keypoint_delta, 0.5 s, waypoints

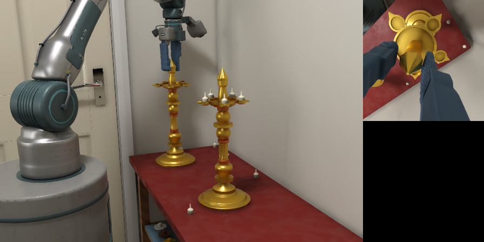R -31 159 1588, 0 100 0, 62 0 78, 38. Base. Camera 520, -1 22 97, 100 3 0

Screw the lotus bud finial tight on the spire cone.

R479500502567500495434500503 B500500500
